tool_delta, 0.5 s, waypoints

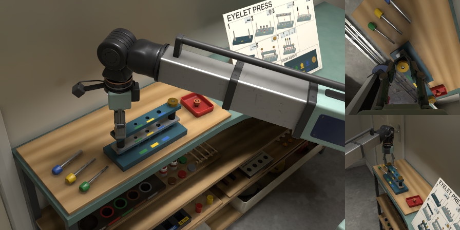R -84 709 752, 0 100 0, -16 0 99, 38. Camera 842, 5 66 75, 100 -7 0

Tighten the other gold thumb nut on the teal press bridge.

R500500500500500363500
